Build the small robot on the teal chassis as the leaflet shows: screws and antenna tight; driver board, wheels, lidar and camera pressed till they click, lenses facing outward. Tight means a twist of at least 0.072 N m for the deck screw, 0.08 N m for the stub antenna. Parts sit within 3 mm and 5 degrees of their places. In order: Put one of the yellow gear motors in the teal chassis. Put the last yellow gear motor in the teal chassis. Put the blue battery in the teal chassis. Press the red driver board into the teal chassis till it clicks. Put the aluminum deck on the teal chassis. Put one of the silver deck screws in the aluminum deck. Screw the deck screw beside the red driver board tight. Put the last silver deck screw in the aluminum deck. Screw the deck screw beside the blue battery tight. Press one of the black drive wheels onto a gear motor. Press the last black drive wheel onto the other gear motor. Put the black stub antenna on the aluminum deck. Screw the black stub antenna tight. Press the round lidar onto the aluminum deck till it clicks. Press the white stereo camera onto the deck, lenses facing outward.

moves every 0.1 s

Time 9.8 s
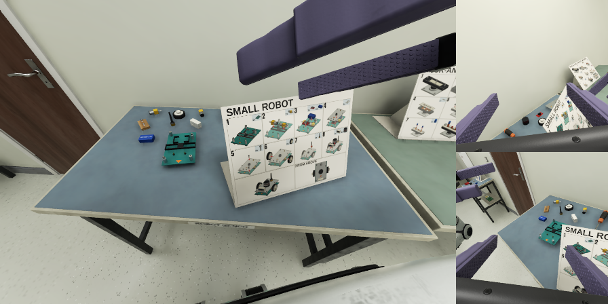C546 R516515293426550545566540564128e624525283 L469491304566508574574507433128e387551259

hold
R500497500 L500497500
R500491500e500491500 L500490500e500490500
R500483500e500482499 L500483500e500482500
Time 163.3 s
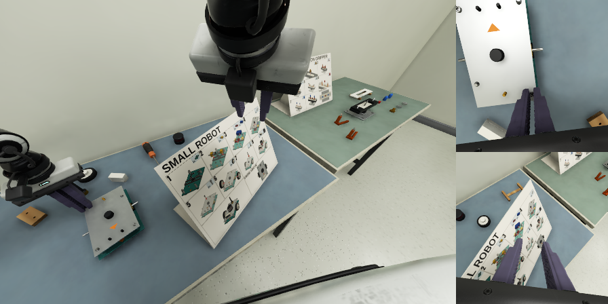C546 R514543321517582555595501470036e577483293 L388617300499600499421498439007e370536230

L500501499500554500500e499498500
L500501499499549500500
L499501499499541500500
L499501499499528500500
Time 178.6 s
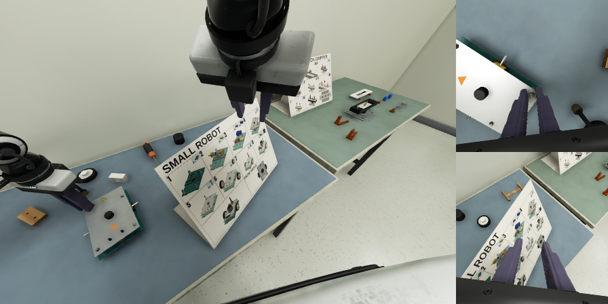C546 R514543321517582555595501470036e577483293 L388617300500600500400500508015e370536229

L500500500500497500500
L500500500500482500500
L500500500500466500500
Re500500499 L500500500500454500500e500497501
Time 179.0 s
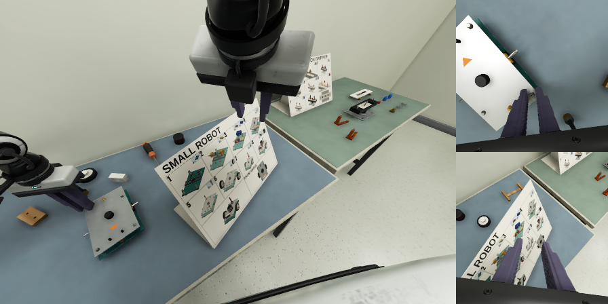C546 R514543321517582555595501470036e577483293 L388617300500600500404500473015e370536228

L500500500500448500500
L500500500500447500500
L499500500500446500500
L500500500500446500500
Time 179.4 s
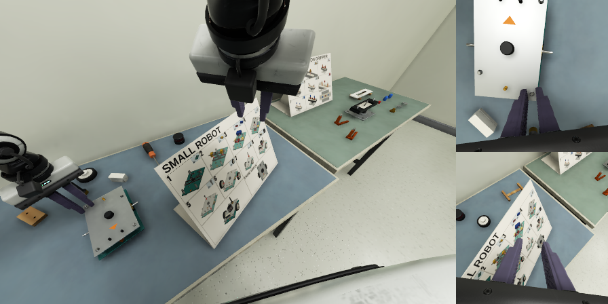C546 R514543321517582555595501470036e578483293 L388617300500600500454500411015e370536228

L500500500500446500500
L500500500500446500500e499498500
L500500500500446500500
L500499500500446500500
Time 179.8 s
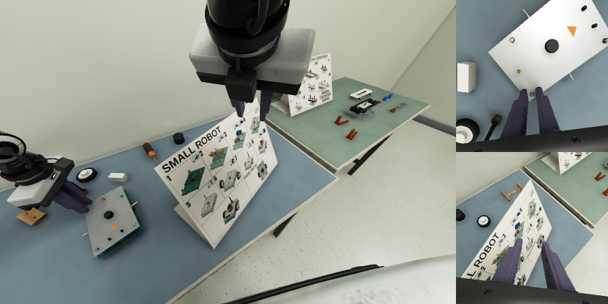C546 R514543321517582555595500470036e577483293 L388617300500600500524500403015e370535228

L500500500500446500500
L500501500500446500500
L500500500501446500500e499498500
L500499500501446500500
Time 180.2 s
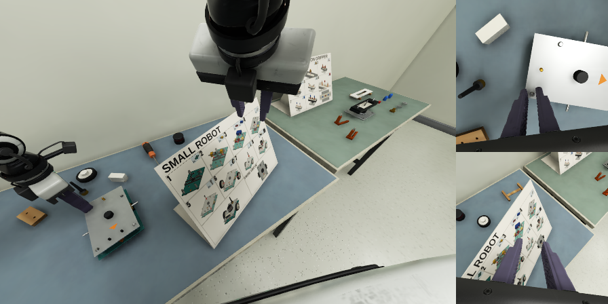C546 R514543321517582555595501470036e578483293 L388617300500600501592500461015e370536228

L500500500500446500500
L500500500500446500500
L500500500500446500500
L500500500500446500500e500498501
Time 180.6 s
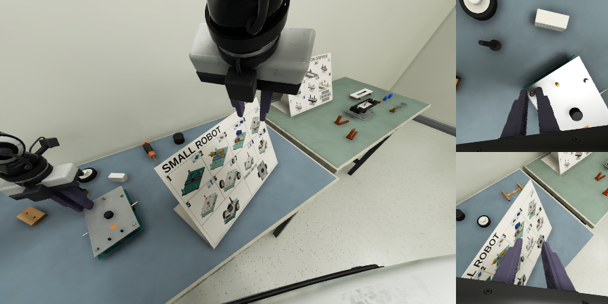C546 R514543321517582555595501470036e578483293 L388617300500600500595500531015e370536228

L500500500500446500500
L500500501500446500500
L500501500500447500500
L500500500500455500500
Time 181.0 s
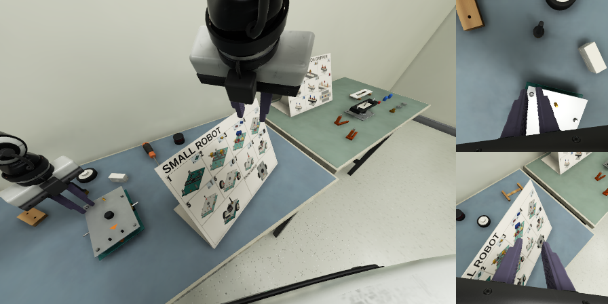C546 R514544321517582555595500470036e577483293 L388617300500600500535500594015e370536228

L500500499500465500500
L499500500500480500500
L500500500500493500500
hold
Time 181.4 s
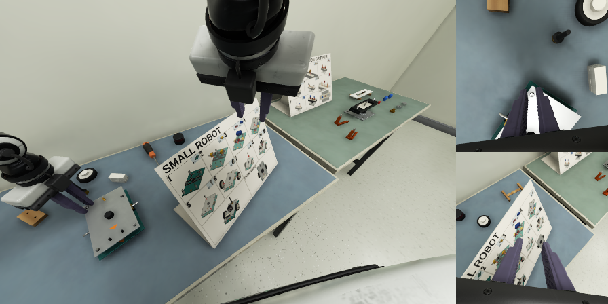C546 R514544321517582555595500470036e577483293 L388617300500600500510500600015e370537228

hold
L500500500500501500484
hold
hold
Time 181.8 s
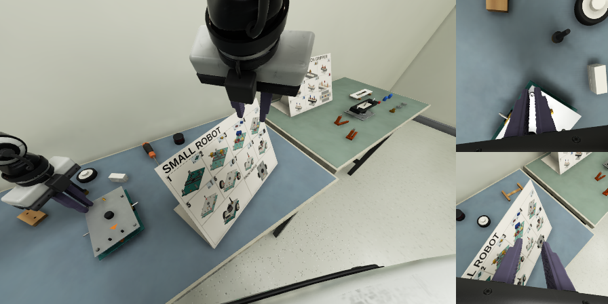C546 R514543321517582555595501470036e577483293 L388617300500600500510500599008e370537228

hold
L500500500500503500500
Re500500499 L500500500500517500500e500496501
L500500500500534500500
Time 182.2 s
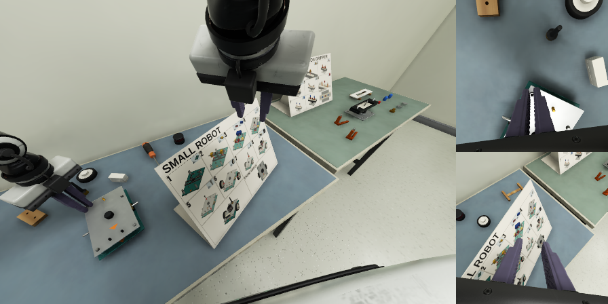C546 R514543321517582555595501470036e577483293 L388617300500600500528500596007e370536228

L500500500500546500500
L499500500500551500500
L499500500500553500500
L499500501500554500500
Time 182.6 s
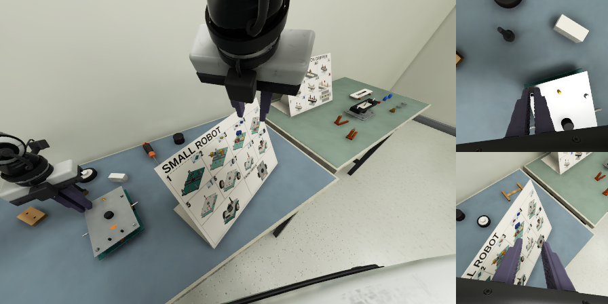C546 R514543321517582555595501470036e577483292 L388617300500600500588500548007e370536228

Re500500499 L500500501500554500500e500497500
L500500501500554500500
L500500500500554500500
L500500500501554500500
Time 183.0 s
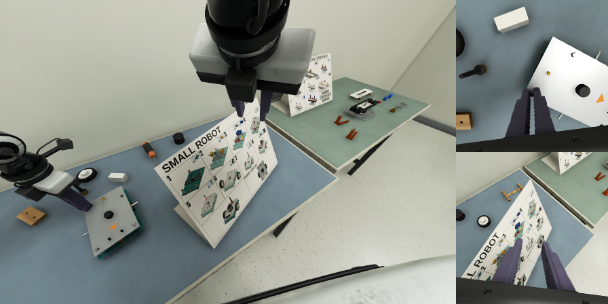C546 R514543321517582555595501470036e578482292 L388617300500600500598500479007e370536228

L500500500501554500500
L500500501500554500500
L500500501500554500500e500498503
L500500501500554500500
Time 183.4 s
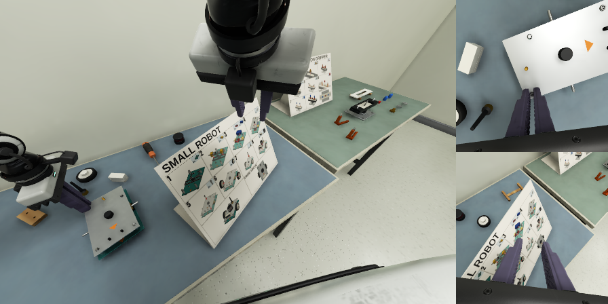C546 R514543321517582555595501470036e578482292 L388617300500600500551500414007e370536228

L500500500500554500500
L500500500500554500500
L500500500500554500500
L500500500500554500500e500498502
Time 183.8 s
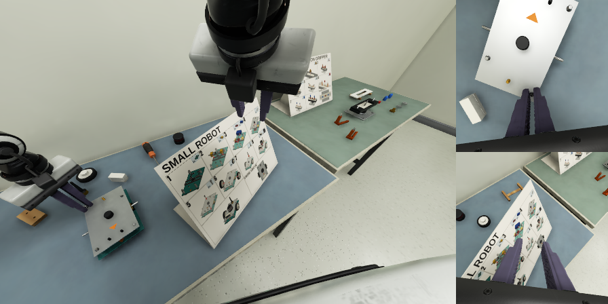C546 R514543321517582555595501470036e578482292 L388617300500600500471500404007e370536228

L500500500500554500500
L500500500500554500500
L500500500500554500500
L500500500500553500500
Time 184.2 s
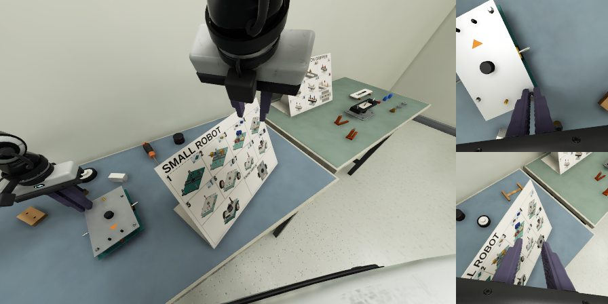C546 R514543321517582555595501470036e578483292 L388617300500600500406500465007e370536229

L500500500500546500500e500498502
L500500500500535500500
L500500500500520500500
hold
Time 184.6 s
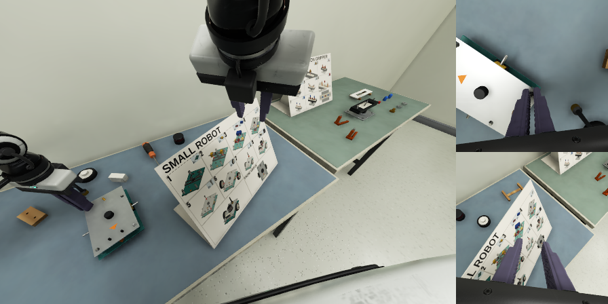C546 R514543321517582555595501470036e578483292 L388617300500600500400500508007e370536229

hold
hold
L500500500500500500510
L500500500500500500508
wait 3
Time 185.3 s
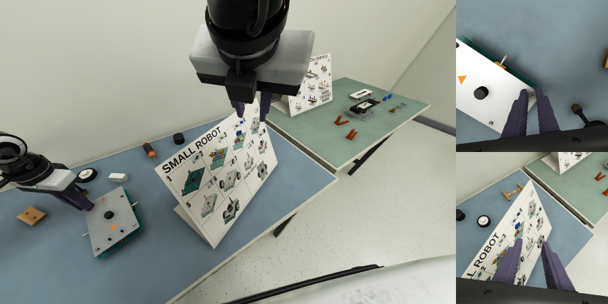C546 R514543321517582555595501470036e577483292 L388617300500600500400500508015e370536229

hold
L500500500500490500500
L500500500500473500500
L500500500500458500500
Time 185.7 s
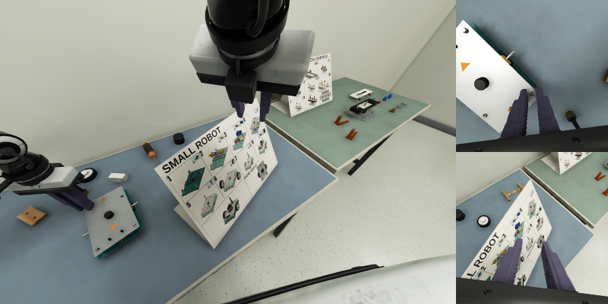C546 R514543321517582555595501470036e577483292 L388617300500600500402500480015e370536229

L500500500500449500500
Re500500499 L500500500500445500500e500498500
Re500504501 L500500500500444500500
L500500500500443500500
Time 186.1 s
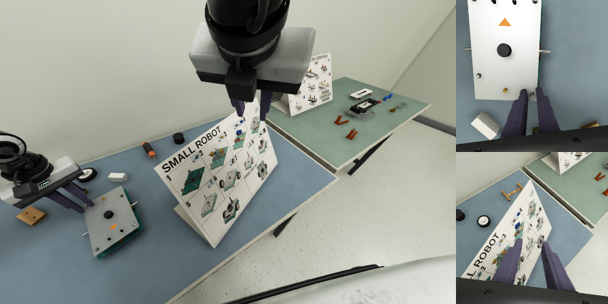C546 R514543321517582555595500470036e577482292 L388616300500600500449500414015e370535229

L500500500500443500500
L499500500500444500500e499498500
L500501500500444500500
L500500500500444500500
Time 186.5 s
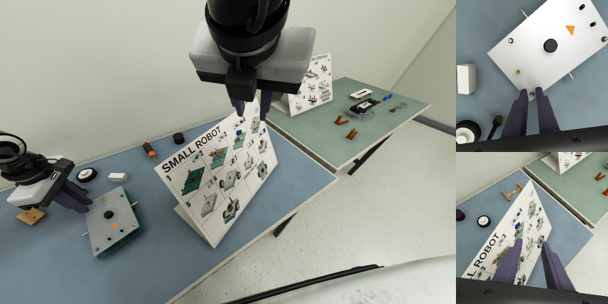C546 R514543321517582555595501470036e577483293 L388617300500600500531500405015e370535229

L500500500500444500500
L499501500501443500500
L500501500501443500500e499498499
L500500500500444500500
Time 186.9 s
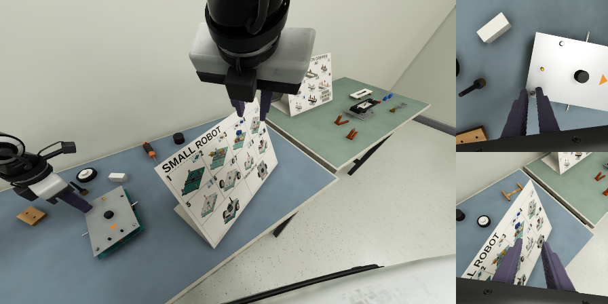C546 R514543321517582555595501470036e577483293 L388617300500600500588500452015e370536228

L501500501500444500500
L500500500500443500500
L500501499500444500500
L500500500500444500500e500498501
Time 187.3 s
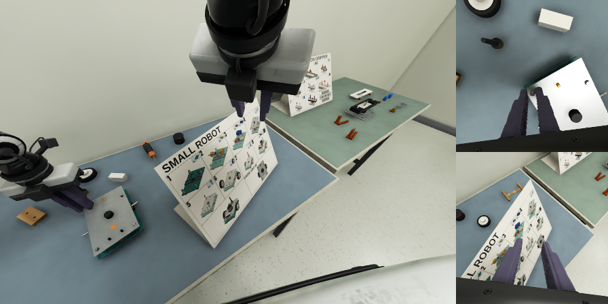C546 R514543321517582555595501470036e577483293 L388617300500600500589500545015e370536228

L500500501500443500500
L500500501501443500500
L500501500500444500500
L500501500500444500500
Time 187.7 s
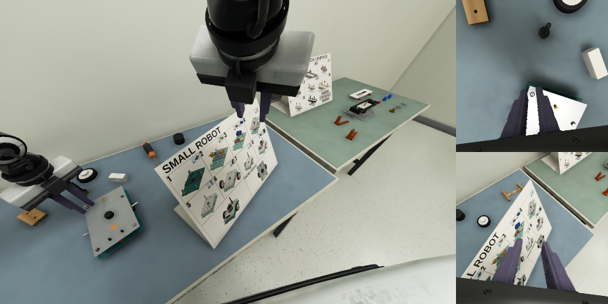C546 R514544321517582555595500470036e577483293 L388617300500600500524500597016e370537228

L500501500500444500500e500498502
L500501500500444500500
L501501500500443500500
L501502500500448500500
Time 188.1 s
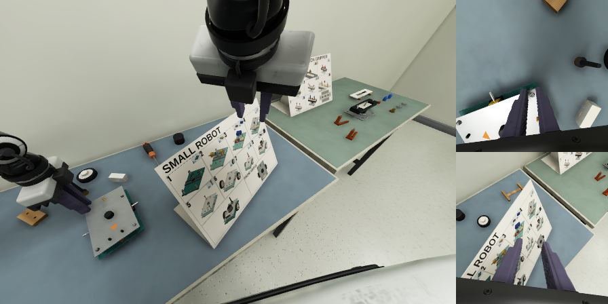C546 R514543321517582555595500470036e577483293 L388617300500600500443500582015e370536228

L500502501500457500500
L500502501500471500500
L500502501500487500500
hold
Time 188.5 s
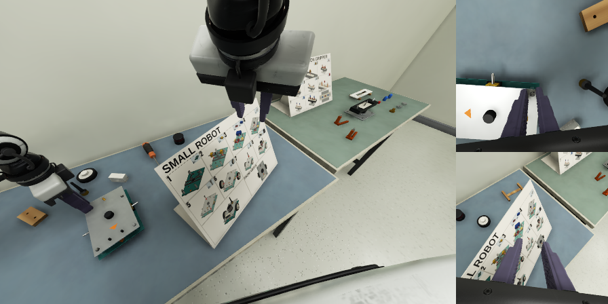C546 R514543321517582555595501470036e577483293 L388617300500600500418500558015e370537229

hold
L499502500500500500484
hold
hold
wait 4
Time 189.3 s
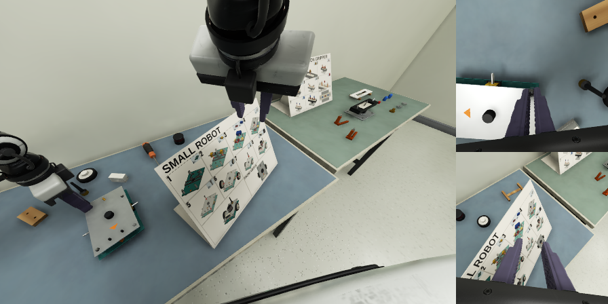C546 R514543321517582555595501470036e577483293 L388617300500600500418500557008e370537228

hold
L499502500500504500500
Re500500499 L499502500500518500500e500497501
L499502500500534500500
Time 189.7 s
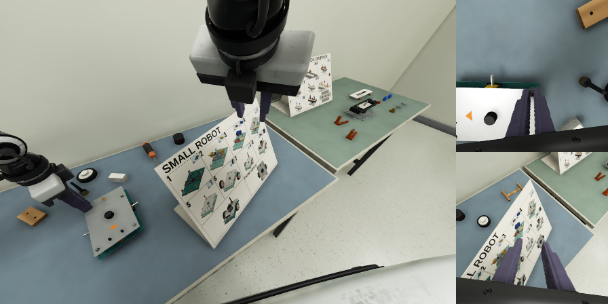C546 R514543321517582555595501470036e577483293 L388617300500600500425500566007e370536229

L499502500500546501500
L499502500500553500500
L499502500500555500500
L499502500500555501500
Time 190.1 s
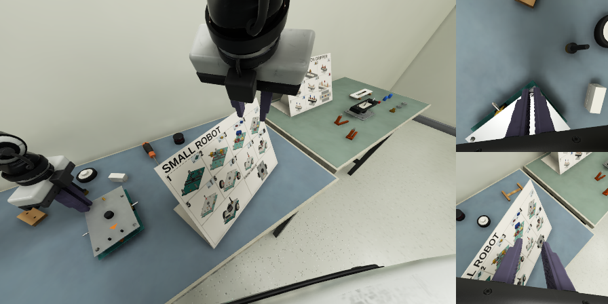C546 R514543321517582555595501470036e577483293 L388617300500600500489500599007e370536229

L499502500500555500500e499498500
L499502500500555500500
L499502500500555500500
L499502500500555500500
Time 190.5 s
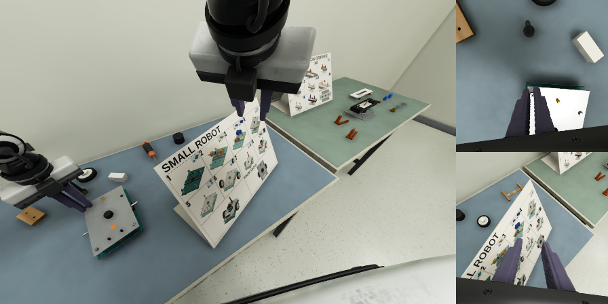C546 R514543321517582555595501470036e577483292 L388617300500600500565500576008e370536229

L499502500500555500500
L500502500500555500500e499498499
L500502500501555500500
L500502500500555500500
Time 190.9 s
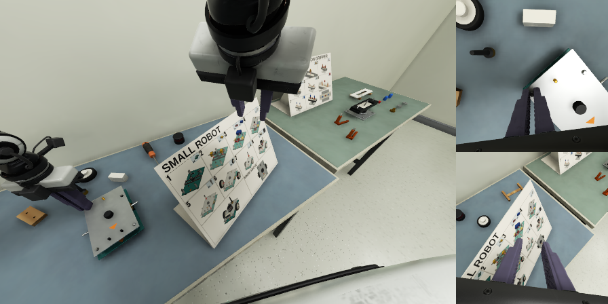C546 R514543321517582555595501470036e577483292 L388617300500600500600500504008e370535228

L500502500500555500500
L500502500500555500500
L500502500500555500500e499498500
L500502500500555500500
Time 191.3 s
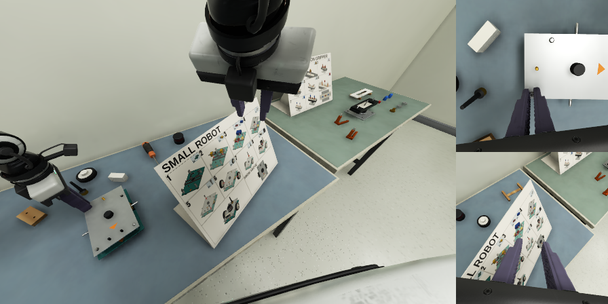C546 R514543321517582555595501470036e577483293 L388617300500600500572500430007e370535228

L500502500500555500500
L500502500500555500500
L500502500500555500500
L500502500500554500500e499498500
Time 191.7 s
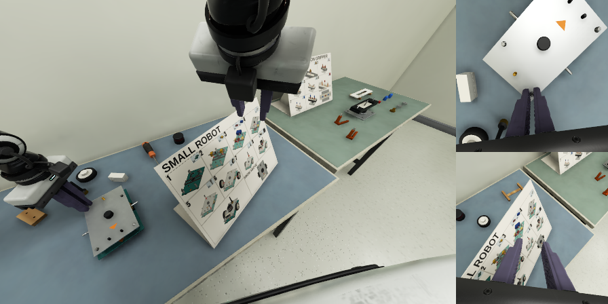C546 R514543321517582555595501470036e577483293 L388617300500600500498500400007e370536229

L500502500500547500500
L500502500500536500500
L499502500500521500500
hold
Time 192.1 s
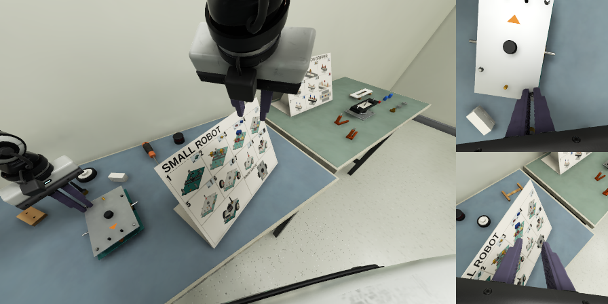C546 R514543321517582555595501470036e577483293 L388617300500600500450500414007e370535229

hold
L500502500500501500500
L500500500500500500500
hold
hold
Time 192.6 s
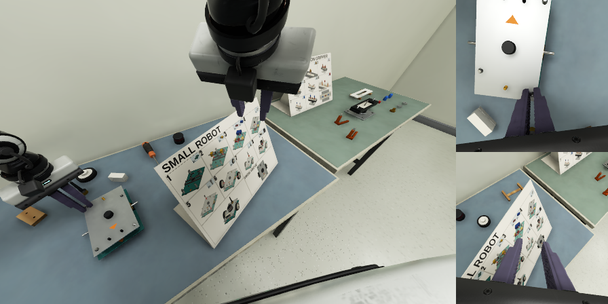C546 R514543321517582555595501470036e578483292 L388617300500600500448500415007e370535228

hold
L500500500500500500510
L500500500500500500508
hold
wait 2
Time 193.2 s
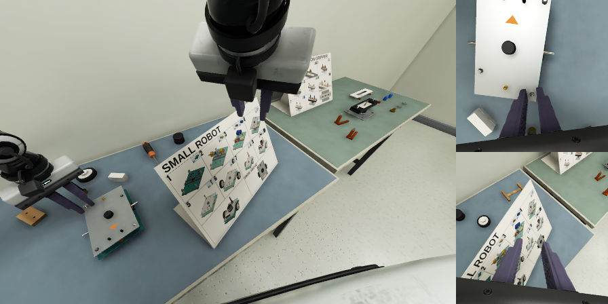C546 R514543321517582555595501470036e578483292 L388617300500600500448500415015e370535228

hold
hold
hold
L500500500500500500484
hold
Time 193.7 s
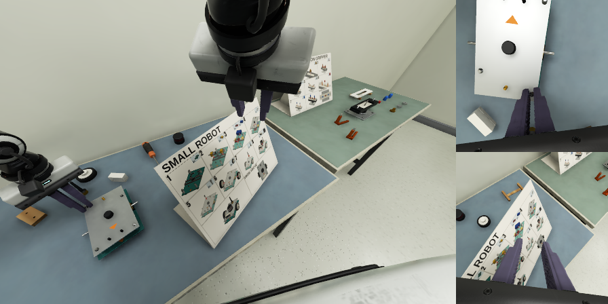C546 R514543321517582555595501470036e578483292 L388617300500600500448500415008e370535228

hold
hold
L500501500500506500500
L499501500500520500500
L499502500500532500500
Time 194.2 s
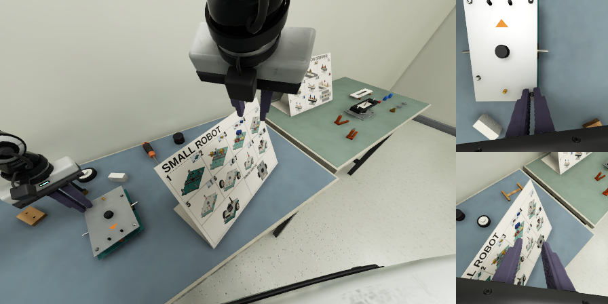C546 R514543321517582555595501470036e577483292 L388617300500600500436500423008e370535229

L499502500500539500500
L499502500500539500500
L499502500500534500500
L499502500500525500500
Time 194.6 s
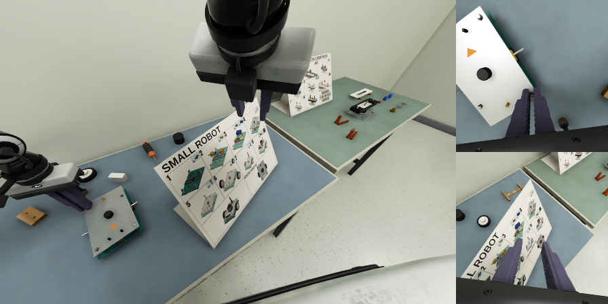C546 R514543321517582555595501470036e577483292 L388617300500600500404500473007e370536228

L499502500500513500500
hold
hold
L500500500500500500500
hold
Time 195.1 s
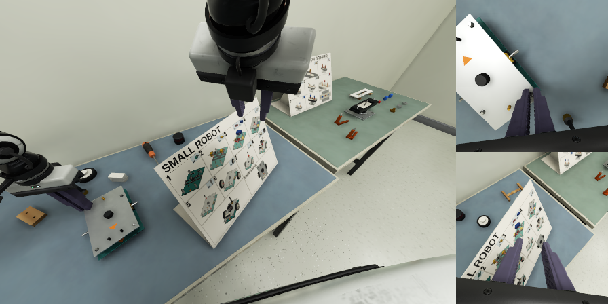C546 R514543321517582555595501470036e578483292 L388617300500600500402500480007e370536228

hold
hold
L500500500500500500510
L500500500500500500508
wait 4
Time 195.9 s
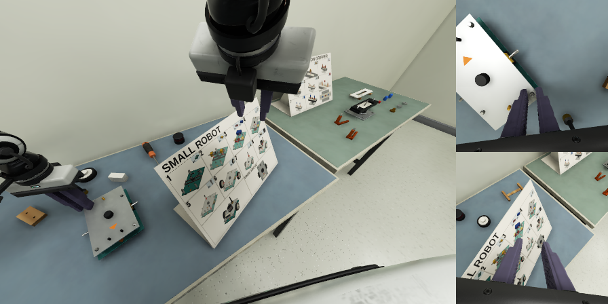C546 R514543321517582555595501470036e578483292 L388617300500600500402500480015e370536228

hold
L500501500500489500500
L500501500500472500500
L499501500500459500500
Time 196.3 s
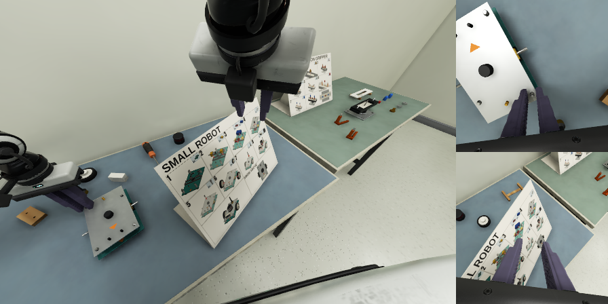C546 R514543321517582555595501470036e577483293 L388617300500600500411500453015e370536228

L499501500500451500500
L500500500500448500500
L500500500500447500500
L500500500500447500500e500498501
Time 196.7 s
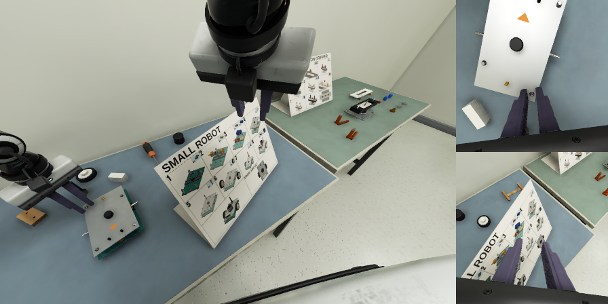C546 R514543321517582555595501470036e578483292 L388617300500600500471500404015e370537228

L500501500500447499500
L500501500500447499500
L500501500500447500500
L500501500500452500500
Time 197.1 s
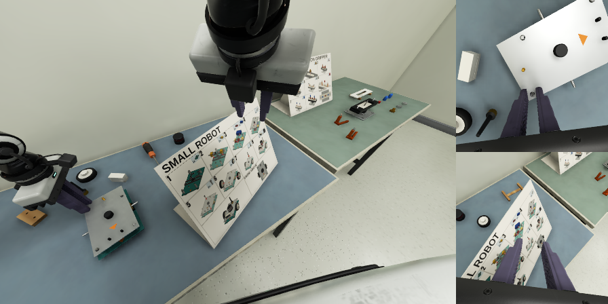C546 R514543321517582555595501470036e577483293 L388617300500600500548500412016e370537228

L500502499500460500500e499497499
L499502499500474500500
L500502499500489500500
hold
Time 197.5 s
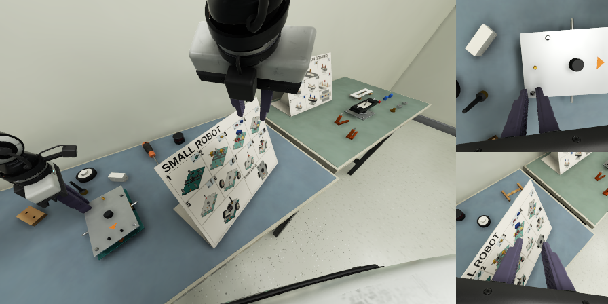C546 R514543321517582555595501470036e578483292 L388617300500600500573500432015e370536228

hold
L501502500500501500485
hold
hold
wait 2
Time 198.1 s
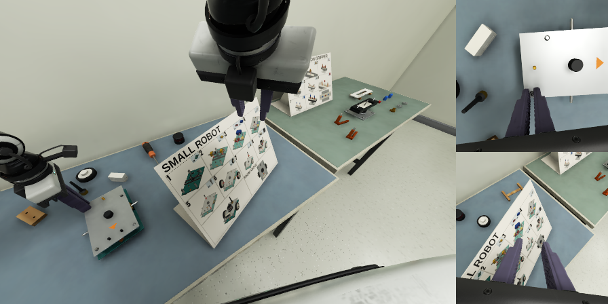C546 R514543321517582555595501470036e577483293 L388617300500600500573500432008e370536228

hold
L500502501500505499500
L500502501500521499500
L500502501500539500500
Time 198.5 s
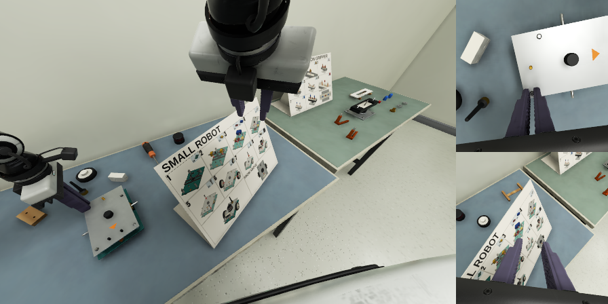C546 R514543321517582555595501470036e577483292 L388617300501600500557500418008e370536228

L501502501500551500500
L501502500500557500500
L501502500500560500500
L501502500500560500500e500498501
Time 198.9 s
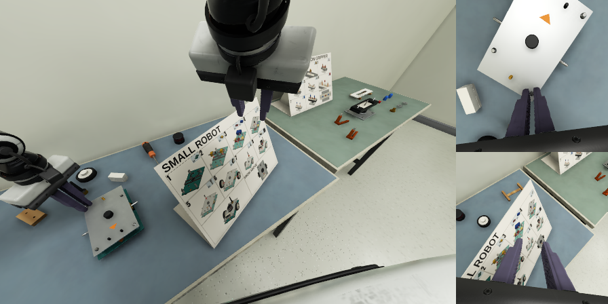C546 R514543321517582555595501470036e578483292 L388617300500600500488500401008e370537228

L501502500500560500500
L500502500500560500500
L500502500500560500500
L499502500500558500500
